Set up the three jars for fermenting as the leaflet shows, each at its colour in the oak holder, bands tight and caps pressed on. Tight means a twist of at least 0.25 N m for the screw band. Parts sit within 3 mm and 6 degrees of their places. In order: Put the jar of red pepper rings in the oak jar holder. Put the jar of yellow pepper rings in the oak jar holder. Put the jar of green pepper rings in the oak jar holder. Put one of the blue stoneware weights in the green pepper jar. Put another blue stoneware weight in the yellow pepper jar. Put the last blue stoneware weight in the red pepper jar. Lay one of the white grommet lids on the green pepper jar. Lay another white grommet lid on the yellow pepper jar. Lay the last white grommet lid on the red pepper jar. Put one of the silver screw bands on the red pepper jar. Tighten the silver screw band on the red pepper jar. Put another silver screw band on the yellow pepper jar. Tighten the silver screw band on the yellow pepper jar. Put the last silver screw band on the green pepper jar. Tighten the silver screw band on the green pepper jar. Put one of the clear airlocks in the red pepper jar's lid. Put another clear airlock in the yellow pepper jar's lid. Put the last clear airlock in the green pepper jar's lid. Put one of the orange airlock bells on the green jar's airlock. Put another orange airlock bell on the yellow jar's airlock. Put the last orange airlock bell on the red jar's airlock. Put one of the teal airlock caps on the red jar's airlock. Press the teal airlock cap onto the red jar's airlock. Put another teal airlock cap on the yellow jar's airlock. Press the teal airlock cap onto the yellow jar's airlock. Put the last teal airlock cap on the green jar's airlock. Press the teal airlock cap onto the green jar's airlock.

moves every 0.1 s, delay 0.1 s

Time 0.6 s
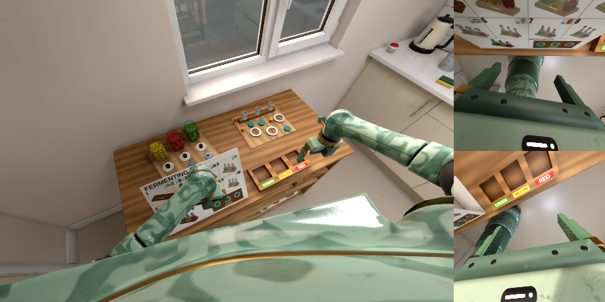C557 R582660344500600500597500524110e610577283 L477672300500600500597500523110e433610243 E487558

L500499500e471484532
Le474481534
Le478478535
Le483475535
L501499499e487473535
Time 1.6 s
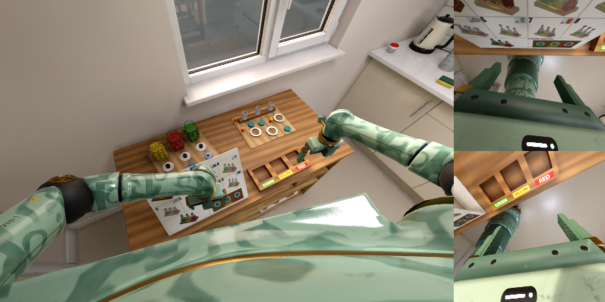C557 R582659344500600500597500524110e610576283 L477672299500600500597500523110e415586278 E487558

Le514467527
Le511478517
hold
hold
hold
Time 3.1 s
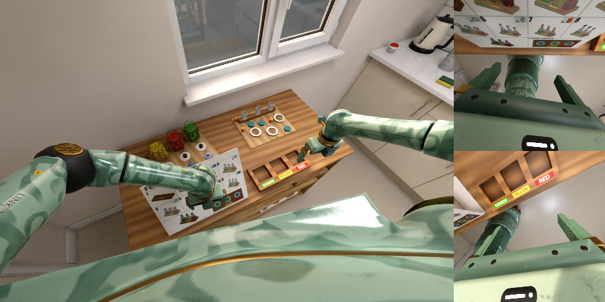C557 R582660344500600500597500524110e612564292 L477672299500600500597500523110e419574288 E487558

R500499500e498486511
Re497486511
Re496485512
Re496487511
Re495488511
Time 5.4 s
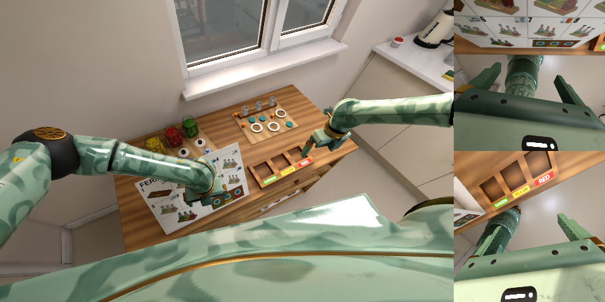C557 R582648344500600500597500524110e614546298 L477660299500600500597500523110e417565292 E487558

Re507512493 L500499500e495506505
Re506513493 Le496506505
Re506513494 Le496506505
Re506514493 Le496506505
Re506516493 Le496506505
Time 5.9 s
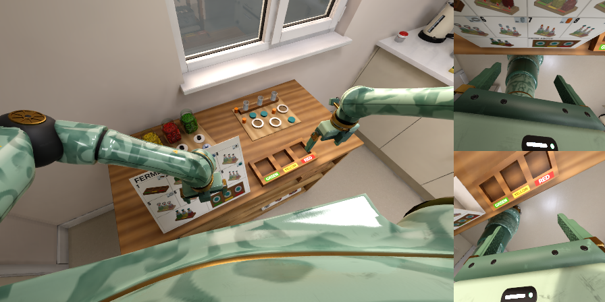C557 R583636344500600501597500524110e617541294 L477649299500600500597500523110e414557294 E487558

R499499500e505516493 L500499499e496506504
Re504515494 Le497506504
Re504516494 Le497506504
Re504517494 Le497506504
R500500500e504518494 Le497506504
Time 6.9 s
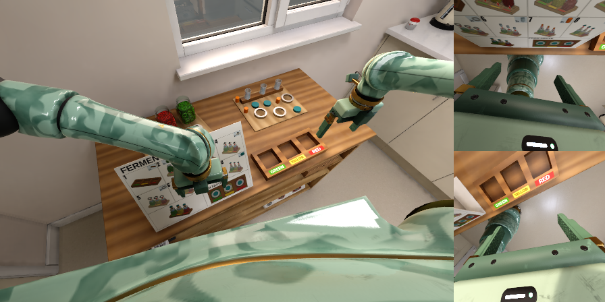C557 R583613342500600501597500524110e623536285 L478626297500600500597500523110e411540296 E487558

Re502518496 Le498505502
R499501500e502515498 Le499504502
Re501512499 L500500500e499504502
Re501511498 Le499504501
Re501510498 Le499503501
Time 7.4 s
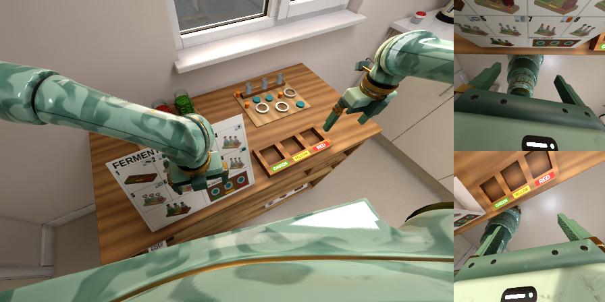C557 R583603340500600501597500524110e624535282 L478616296500600500597500523110e411533296 E487558

hold
Re501506499 L500501499e500503501
hold
R500501499
hold
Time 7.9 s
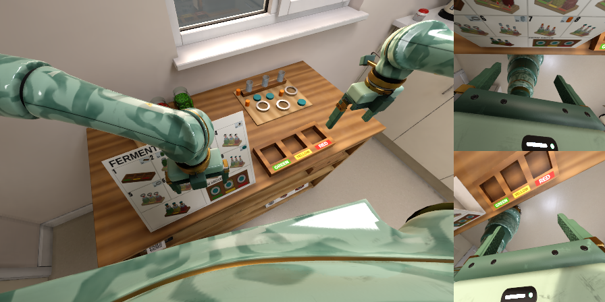C557 R583600340500600501597500524110e625535281 L478612295500600500597500523110e410531295 E487558

hold
hold
L499498499500500500484
L496486499
L491472499
L479466498500496500500
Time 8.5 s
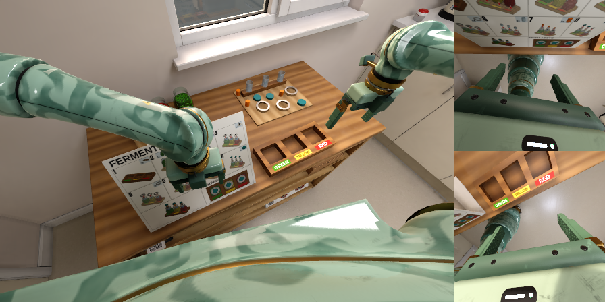C557 R583600340500600500597500524110e625535281 L477610295500600500597500523094e409529295 E487558

L466468497500493500500
L455476496500491500500
L450483496500490500500e452490467
L447489496500490500500
L446493495499491501500
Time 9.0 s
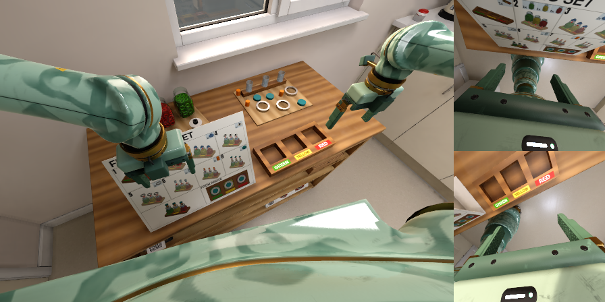C557 R583600340500600500597500524110e625535281 L459595294501600500594499535094e390517283 E487558

L446494495499491501500
L446494496500491501500
L445494496500490501500
L445494496500490501500
L446494496500490500500
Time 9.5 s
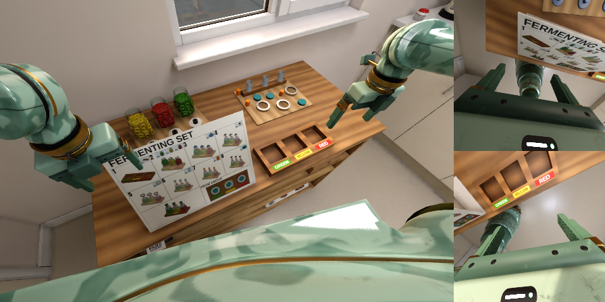C557 R583599340500600500597500524110e625535281 L430591292501600500586499551094e368518258 E487558

L445494496499490501500
L445494496499491501500
L445495496500491501500
L445495496500490501500
L445494496500490501500
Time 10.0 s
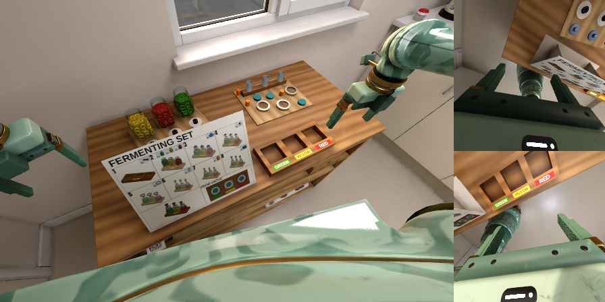C557 R583599340500600500597500524110e625535281 L402588290501600500576499565094e358525231 E487558

L445494496500491501500
L447495496499491501500
L452497497499491501500
L458499497500492501500
L470505498500495501500
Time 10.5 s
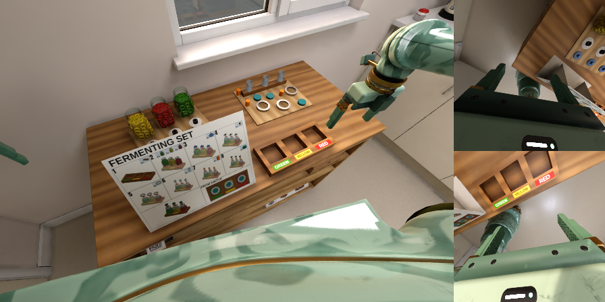C557 R583599340500600500597500524110e625535281 L374585288501600500564499577094e357531217 E487558

L481509498500497501500
L490507499
hold
hold
hold
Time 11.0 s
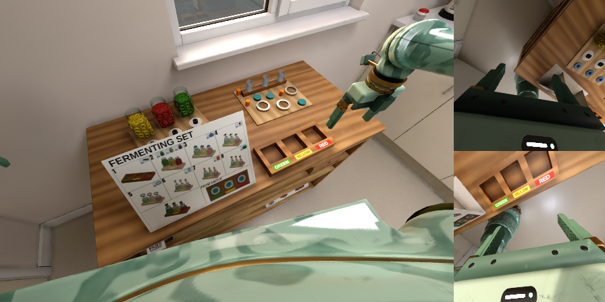C557 R583599340500600500597500524110e625535281 L365587287500600500560500580094e357533215 E487558

B501498496
B503491483
B505481465
B508472449
B509467440
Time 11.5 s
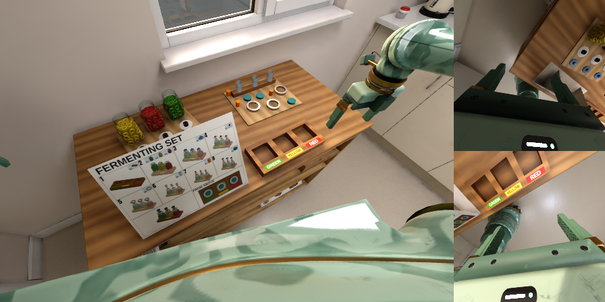C557 R584599340501600501597499524110e624535283 L365588287500600501560499580094e358533212 E487558

B509465436
B509466439
B508471447
B506479461
B503489479
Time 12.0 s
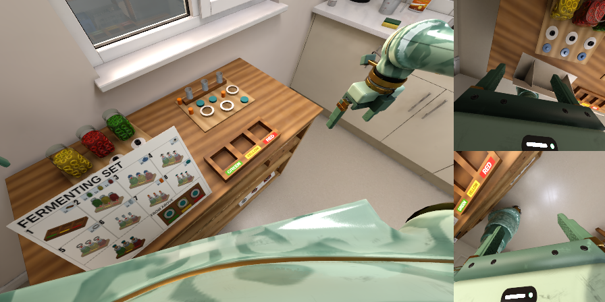C557 R583600340500600500597500524110e622535282 L365587287500600500560500580094e356533212 E487558

B503494489
B506492482
B511484465
B516476449
B519471439
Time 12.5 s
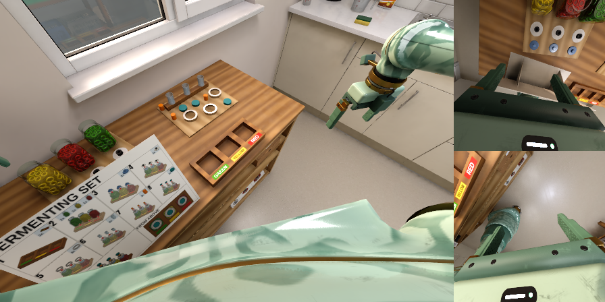C557 R584599340501600501597499524110e624535283 L365588288500600501560499580094e358533212 E487558

B520470436
B519472439
B516476449
B511483463
B506491481
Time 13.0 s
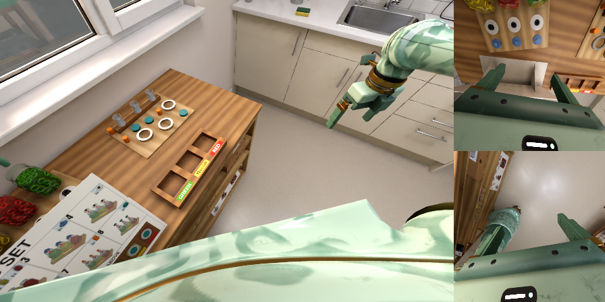C557 R583600339500600500597500524110e623535281 L365587287500600500560500580094e357533212 E487558

hold
hold
hold
hold
hold
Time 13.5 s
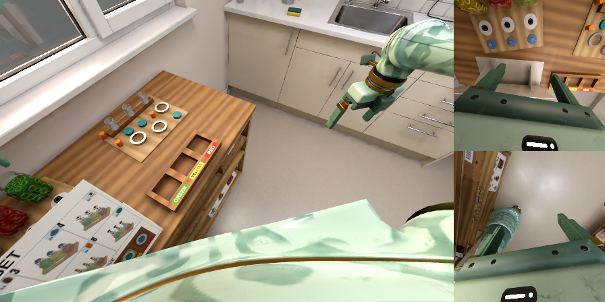C557 R583599340500600501597500524110e625535281 L365587287500600500560500580094e358533215 E487558

hold
hold
hold
hold
hold
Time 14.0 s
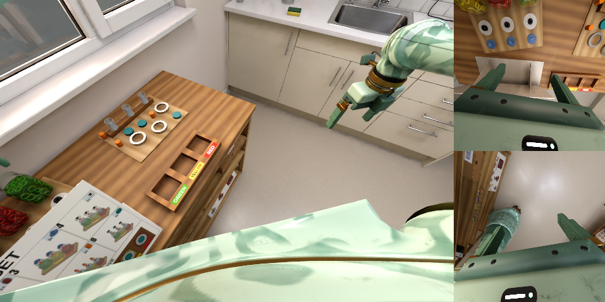C557 R583599340500600500597500524110e625535281 L365587287500600500560500580094e358533215 E487558

R500503500 L500502500
R500508500e500512500 L499509499e500511500
R500516500e501522500 L499516499e499522501
R500523499e501529500 L500523500e499529501
R500526500e500529500 L500526501e499529501
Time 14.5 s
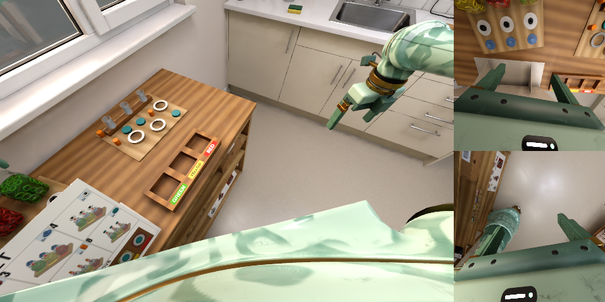C557 R584599339500600500597500524110e625534280 L365587286500600500560500580094e358532214 E487558

R501531500e500528501 L500530500e499528501
R500528500500500500500e500526502 L500527499e499526501
R500523500e500524501 L500523500500500500500e499524501
R500522499e501523500 L500522500e499523501
R500521499e501523500 L500521499e499522500
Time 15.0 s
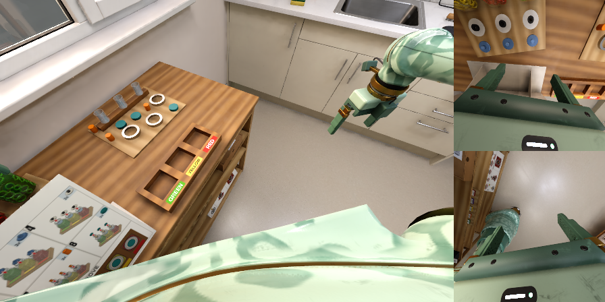C557 R584601336500600500597500524110e626536277 L366589283500600500560500580094e358534211 E487558

R500520500e501522500 L500520499e500521500
R500516500e501519500 L500516499e500520500
R500510500e501515499 L500510499e500516500
R500503499 L500503499500500501500e500507500
hold
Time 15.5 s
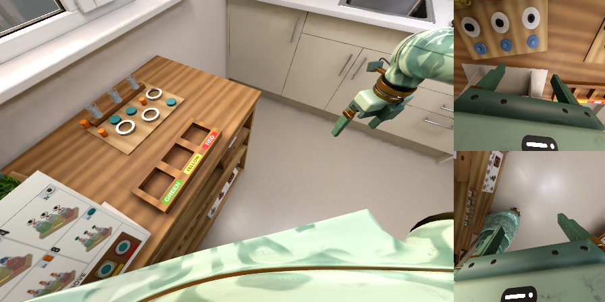C557 R585599332500600500597500524110e627536274 L367587280500600500560500580094e359534207 E487558

hold
L500501500
hold
E505499
E525494
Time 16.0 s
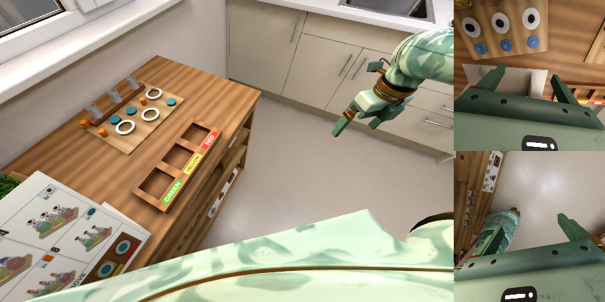C557 R585600332500600500597500524110e627537274 L367587280499600500560500580094e358535208 E487558

E556486
E590477
E616470
E629466
E626467
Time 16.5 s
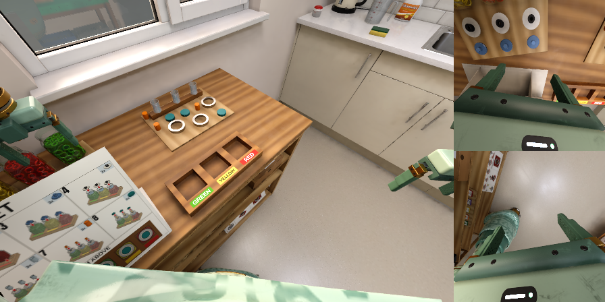C552 R615601289500600500599500485110e632539219 L394589324499600500586500551094e359536260 E509552

E608472
E576481
hold
hold
hold
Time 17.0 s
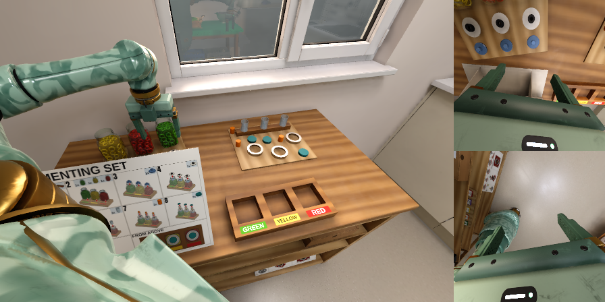C545 R628603227500600500582500443110e612541157 L445591358500600501600500507094e385538316 E535545

hold
hold
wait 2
L489503510500497500500
L477506522500494500500
L468508530500492499500
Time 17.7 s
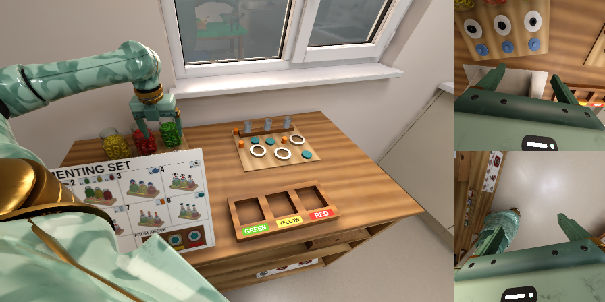C545 R628604226500600500581500442110e611541156 L443592361500600500600500509094e386539317 E536545

R500499500 L464509535500492499500
L462509537500491500500
L461509538500490501500
L461510538500490500500
L462510537501491500500
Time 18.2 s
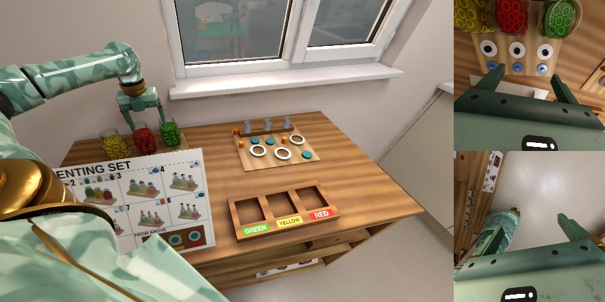C545 R628603226500600500581500442110e611541156 L424597380500600499597500526094e386539317 E536545

L465509534501491500500
L470507529501492501500
L477506523501494501500
L484504517501496500500
L491502509
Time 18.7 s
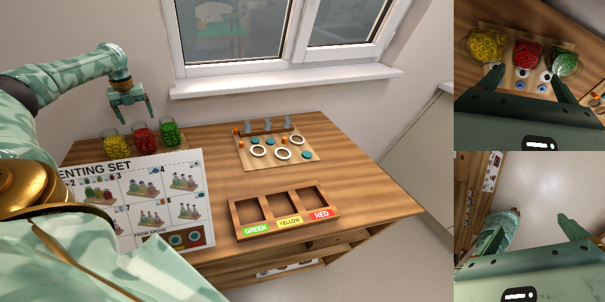C545 R628603226500600500581500442110e611541156 L408601395500600499592500539094e393541324 E536545

hold
L500499500
hold
hold
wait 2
L499512497
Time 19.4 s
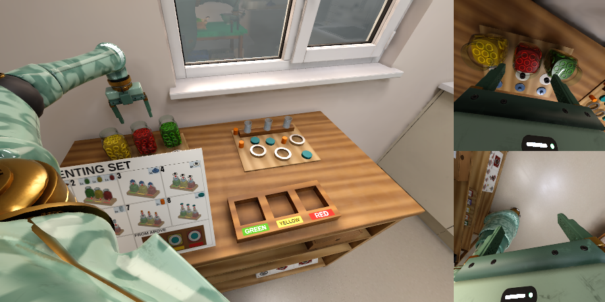C545 R628603226500600500581500442110e611541156 L407602397500600500592500540094e394541325 E536545

L498524495
L498533496
L499537499
L500535500
L500529500
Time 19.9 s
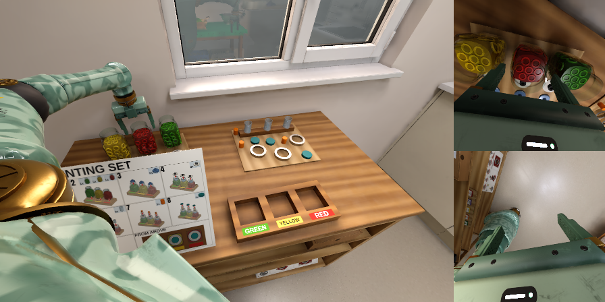C545 R628603226500600500581500442110e611541156 L406617396500600500592500539094e395544326 E536545

L500522499e505503504
L499515499
L500507500
hold
hold
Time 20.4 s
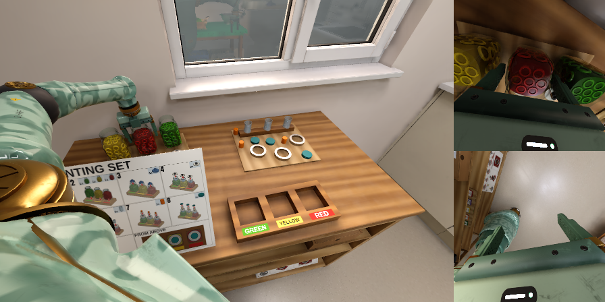C545 R628603226500600500581500442110e611541156 L406626395500600500592500539094e397546327 E536545

hold
hold
L500500500500500501472
hold
L500499500500500500500
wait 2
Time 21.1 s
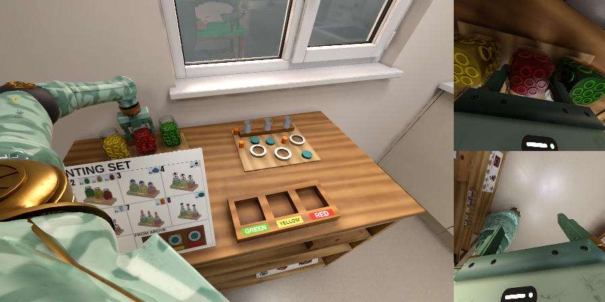C545 R628603226500600500581500442110e611541156 L406626395500600500592500539080e397546328 E536545

hold
L501483500
L501465500
L500450499
L500441498
L502439498
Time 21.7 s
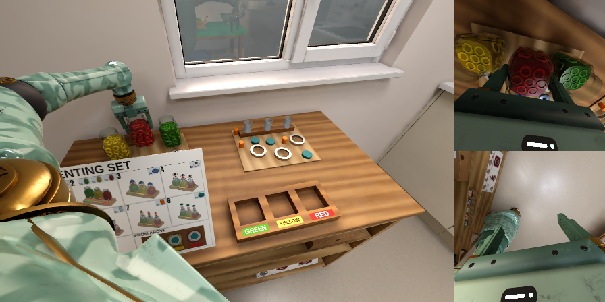C545 R628603226500600500581500442110e611541156 L406611395500600499592501539080e395543325 E536545

L506441497500501499500
L517448493
L530456488501502500500
L542469483
L549483480500502500500
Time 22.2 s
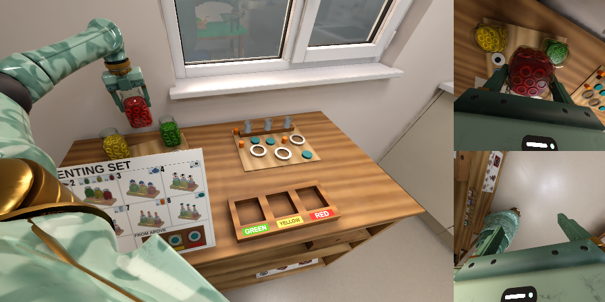C545 R628603226500600500581500442110e611541156 L415585392499600500593501538080e392538323 E536545

L553494479
L554502478500502499500
L553506477500502499500
L553507477500502500500e512498511
L553507478499502500500e516497513
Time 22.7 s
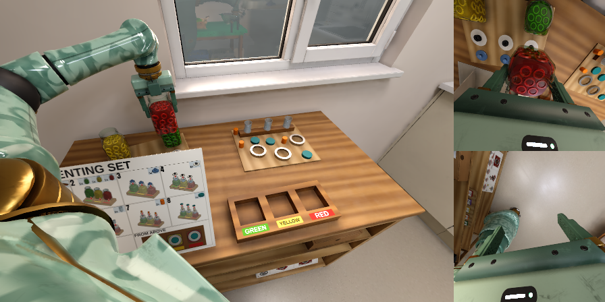C545 R628603226500600500581500442110e611541156 L443586380500600500594500535080e394538325 E536545

L553506478
L553507478500502499500
L552507478
L552506478500502500500
L552507478
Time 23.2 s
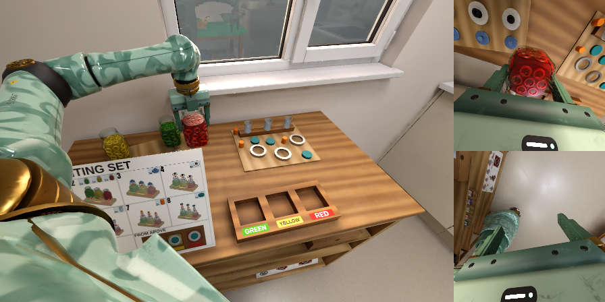C545 R628603226500600500581500442110e611541156 L470592369500600500595500532080e405538333 E536545

L552507478500502500500
L552507478
L552507478500502499500
L552507478
L552507478500502500500
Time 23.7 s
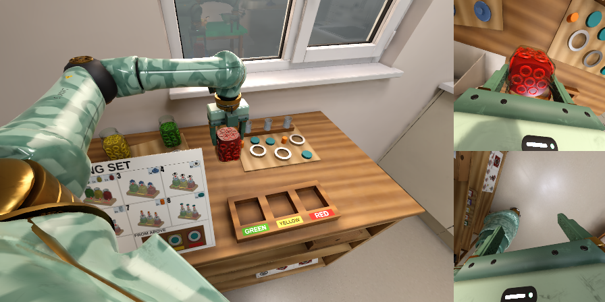C545 R628603226500600500581500442110e611541156 L498597358500600500596500529080e425539342 E536545

L551507478500502500500
L552507478
L552506479500501499500
L552506479500502499500
L551507478500502500500
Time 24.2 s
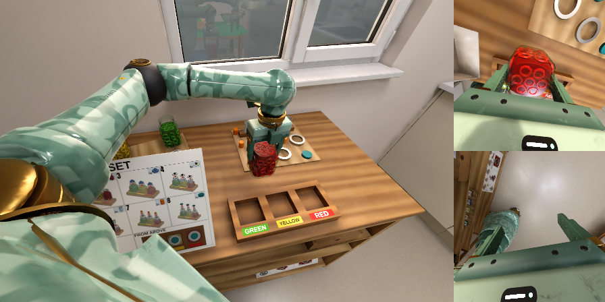C545 R628603226500600500581500442110e611541156 L526603347499600500596501526080e451541344 E536545

L551507478500502500500
L552507479
L552507479500502499500
L550507479
L544509482
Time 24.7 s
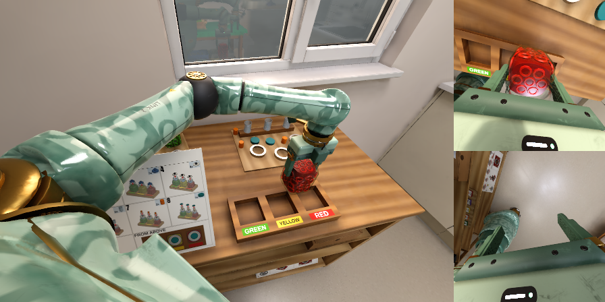C545 R628603226500600500581500442110e611541156 L553609335499600499597501523080e479545337 E536545

L535511486501501500500
L521514491
L510513496
L502508500500500499500
hold
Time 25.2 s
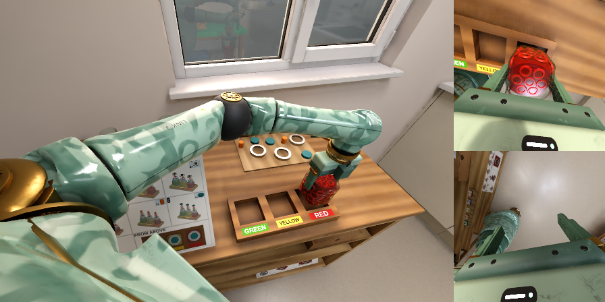C545 R628603226500600500581500442110e611541156 L567617329499600500598501522080e495550326 E536545

hold
L500496499
hold
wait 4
L499496500
hold
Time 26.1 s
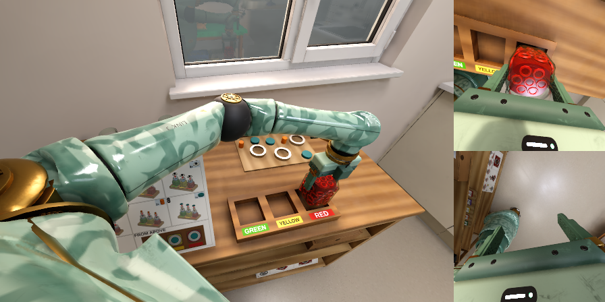C545 R628603226500600500581500442110e611541156 L567617330499600500598501522080e495551326 E536545

L499496499
hold
hold
hold
L499499500
L498502500500501499500
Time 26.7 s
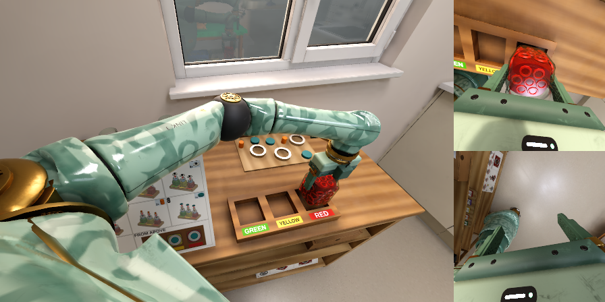C545 R628603226500600500581500442110e611541156 L567617330500600500598501522080e495551326 E536545

L498503500
L499503499
L500503499
L500503499
L499502500501500500500
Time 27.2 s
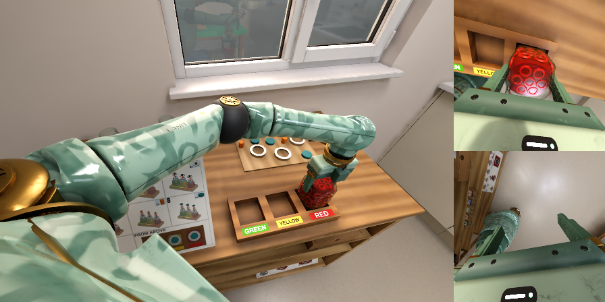C545 R628603226500600500581500442110e611541156 L566620330500600500598500521080e494552326 E536545

L499502500
L499503499
L499503499
L499503499
L500502500
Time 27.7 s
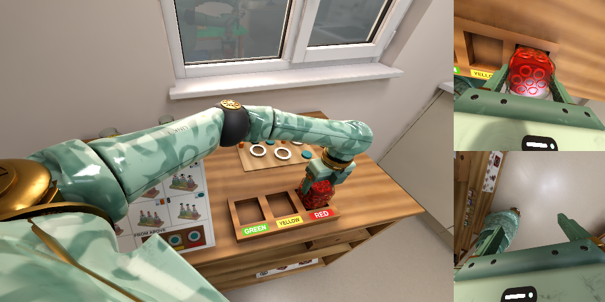C545 R628603226500600500581500442110e611541156 L566623330500600501598500521080e494554325 E536545

L500502499
L500502499
L499503500
L499501500
hold
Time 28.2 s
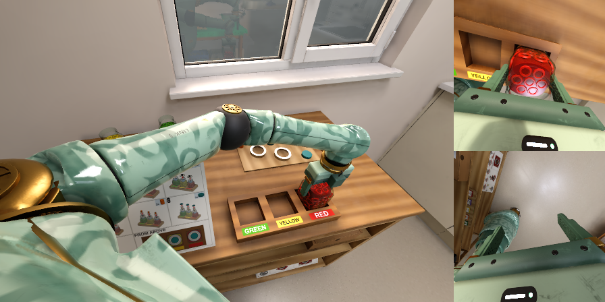C545 R628603226500600500581500442110e611541156 L566626330500600501598500521080e495556324 E536545

hold
L500497500
hold
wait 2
L499500500500500500514
hold
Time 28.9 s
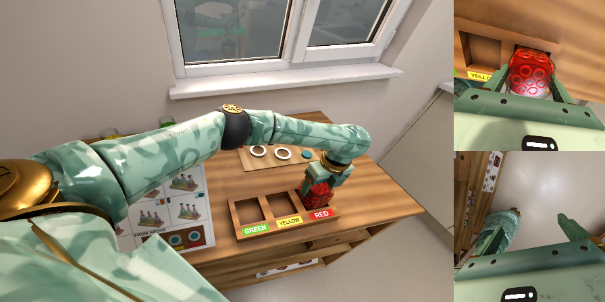C545 R628603226500600500581500442110e611541156 L566625330500600500598500521080e495556324 E536545

hold
hold
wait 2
L500498499
L499486499
L499470500
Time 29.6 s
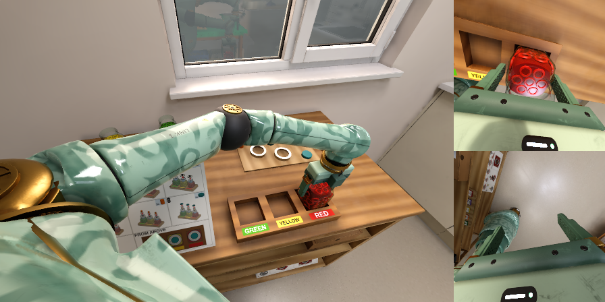C545 R628603226500600500581500442110e611541156 L566625330500600500598500521094e495556324 E536545

L499456500
L499448500
L495445501
L489446502
L477452506
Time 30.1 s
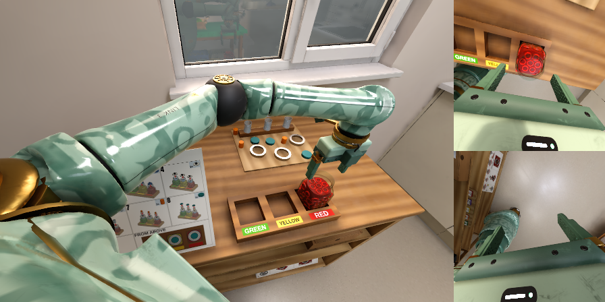C545 R628603226500600500581500442110e611541156 L565600330500600501598499521094e492543329 E536545

L465461510499499500500
L454475513499498500500
L448487514
L445496515500498501500
L444502515
